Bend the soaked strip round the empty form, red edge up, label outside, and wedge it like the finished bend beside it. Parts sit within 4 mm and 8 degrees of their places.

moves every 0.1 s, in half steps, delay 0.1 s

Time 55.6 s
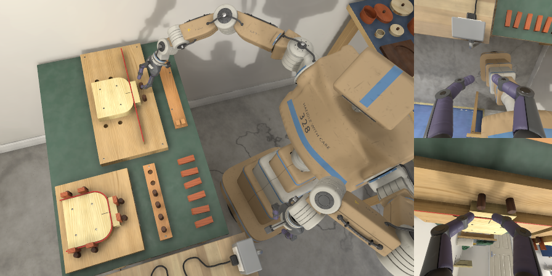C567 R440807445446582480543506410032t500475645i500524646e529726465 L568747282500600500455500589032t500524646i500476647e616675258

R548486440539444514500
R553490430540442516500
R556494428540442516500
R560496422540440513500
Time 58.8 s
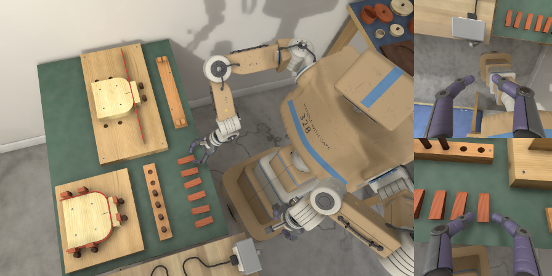C567 R500823362444581482469500595032t500475645i500524646e519727410 L568747281500600500455500589032t500524646i500476647e616675258

R496526501e502528509
R498512501500500500500e502518506
hold
Ri500499500
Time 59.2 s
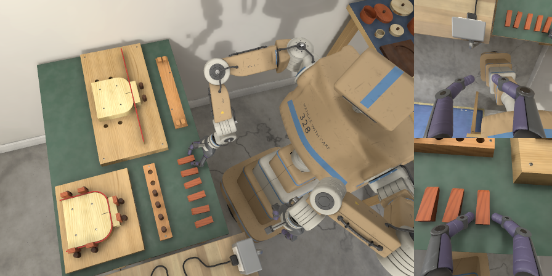C567 R498828362444581482469500595032t500475645i500524646e519733412 L568747281500600500455500589032t500524646i500476647e616675258

Rt500503500i500494499
Ri500495499
Ri500496499
R503498500t500498501i500504501
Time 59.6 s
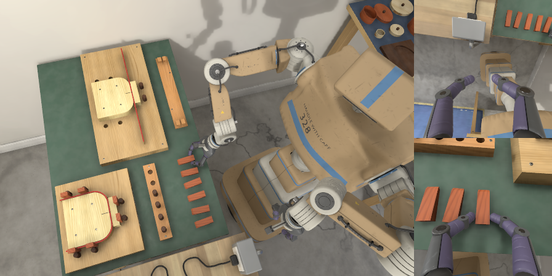C567 R499828362444581482469500595026t500478645i500520646e519733413 L568747281500600500455500589032t500524646i500476647e616675258

R503498497t500497501i500504501
hold
Rt500496500
hold
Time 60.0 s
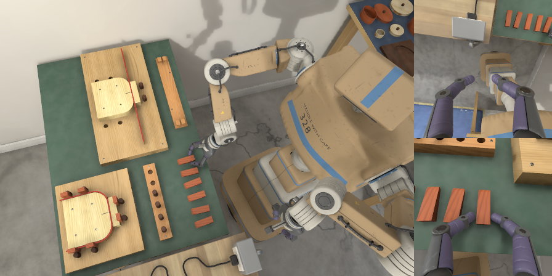C567 R499828362444581482469500595031t500476646i500523646e519734412 L568747281500600500455500589032t500524646i500476647e616675258

Rt500497501
Rt500503500i500495500
Rt500504500
Rt500505500i500495500
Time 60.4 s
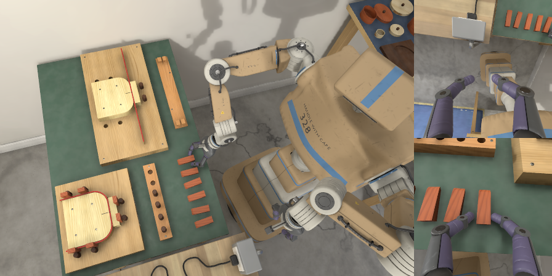C567 R499828362444581482469500595030t500476646i500522647e519734412 L568747281500600500455500589032t500524646i500476647e616675258

Rt500505500i500495500
Rt500505500i500495500
Rt500504499i500493498
Rt500514494i500480491
Rt500523489i500468482
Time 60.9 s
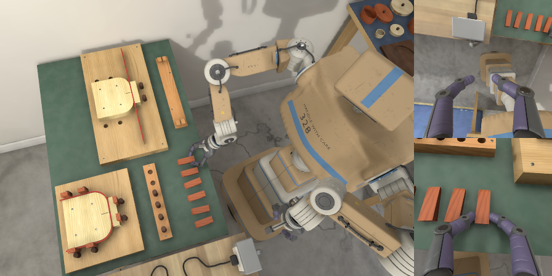C567 R499828362444581482469500595023t500479646i500518647e519733412 L568747281500600500455500589032t500524646i500476647e616675258

R500486503497504500500t500525488i500465480
R500462506493512498500t500519492i500473487
R490446513483524496500t500512496i500481493
R479440528472540495500t500511496i500482493
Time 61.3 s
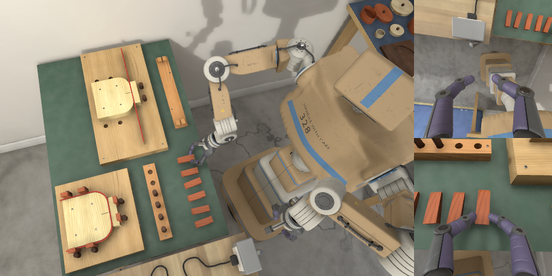C567 R498823363444581482475504597020t500480645i500517646e519732413 L568747281500600500455500589032t500524646i500476647e616675258

R469444540462550493500t500510497i500484494
R461446550457556493500t500512496i500482493
R456452556457556493500t500511496i500484493
R455456558457556493500t500512495i500482492
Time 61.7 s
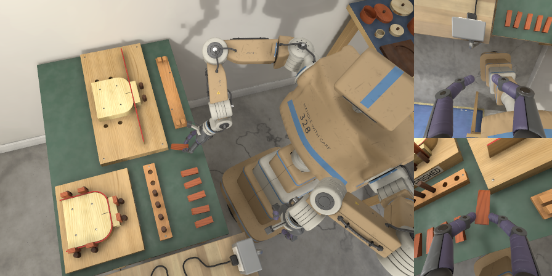C567 R489811373441578481518536591021t500480646i500517646e518727433 L568747282500600500455500589032t500524646i500476647e616675258

R450458559455556494500t500511496i500484493
R450462559455554494500t500512496i500482493
R450464564454554492500t500511496i500484494e526494583
R451468563455552491500e527494572
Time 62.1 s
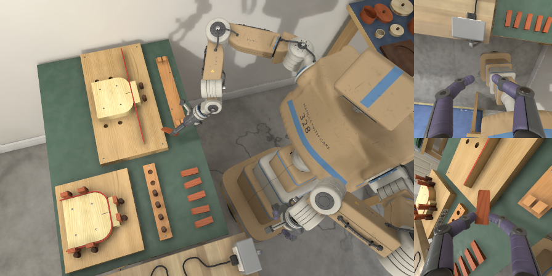C567 R479804385438576480550558564021t500480646i500517646e521726447 L568747282500600500455500589032t500524646i500476647e616675258

R450470562454552492500e529498565
R450472562452552494500
R450472562451552492500
R451474563451552489500
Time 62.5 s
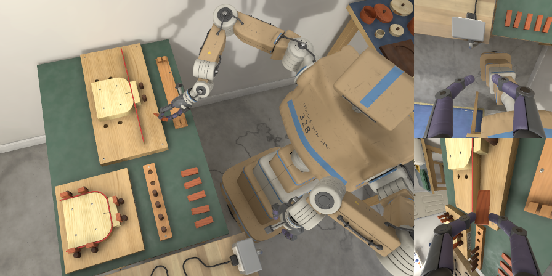C567 R466797400434572479572569509021t500480646i500517646e529725465 L568747282500600500455500589032t500524646i500476647e616675258

R452476560452550491500
R453478559451550492500t500512496i500482493
R453480559450550491500t500511496i500484493
R456484556450548491500t500512496i500482493
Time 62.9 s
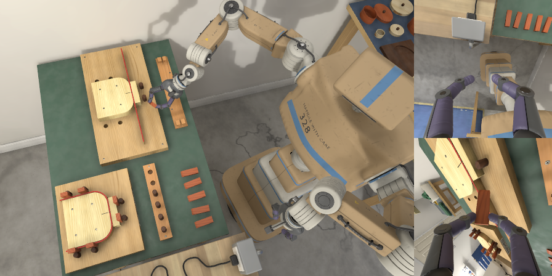C567 R456794412432570479572559463021t500480646i500517646e534726471 L568747282500600500455500589032t500524646i500476647e616675258

R458486555450548491500
R459488551448548492500t500511496i500484494
R462494548450548491500t500514495i500480492
R467500542452544491500t500516493i500477489
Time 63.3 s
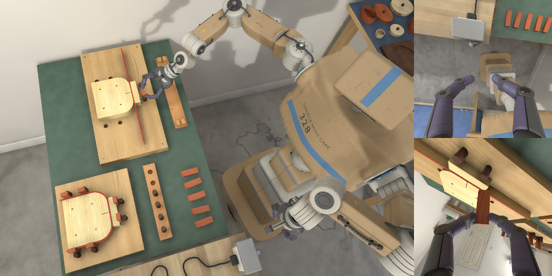C567 R446792424429567478554531422021t500480646i500517646e537727475 L568747282500600500455500589032t500524646i500476647e616675258

R476504531458538494500t500519492i500473487
R487512519466530495500t500521491i500470485
R495516510478520496500t500515494i500478490
R500518503487510498500t500510497i500484494
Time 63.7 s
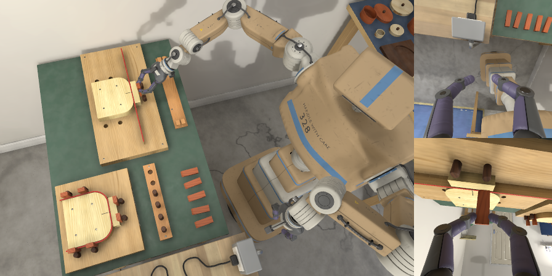C567 R441795430427564477531502405020t500480645i500517646e537729475 L568747282500600500455500589032t500524646i500476647e616675258

R503514500
R504504499
Rt500511496
hold
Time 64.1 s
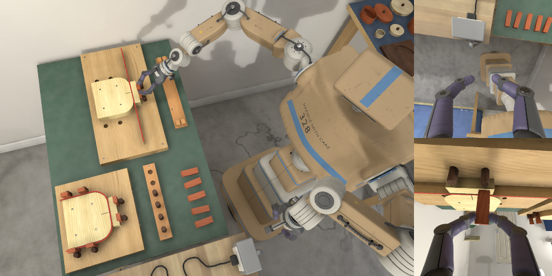C567 R441797430427564477529500404021t500480646i500517646e537730474 L568747282500600500455500589032t500524646i500476647e616675258

hold
R503496500500502500500
R503498497
R505504493504500502500e492500491
R505512493508500503500e490500488
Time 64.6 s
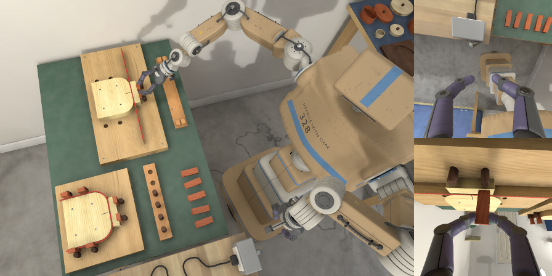C567 R441797430426564478529500404021t500480646i500517646e537730474 L568747282500600500455500589032t500524646i500476647e616675258

R503520495
R505524496
R504524499501502502500
R503524500
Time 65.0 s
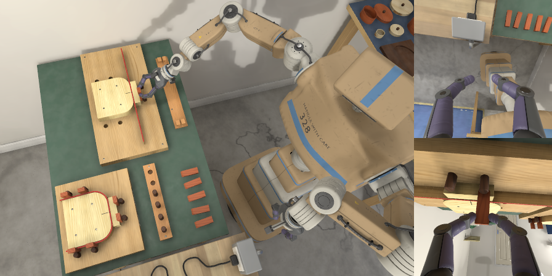C567 R441803429425564481528504404021t500480646i500517646e535732472 L567747282500600500455500589032t500524646i500476647e616675258

R503522500
R504516499
R504508499
Rt500512495i500482493
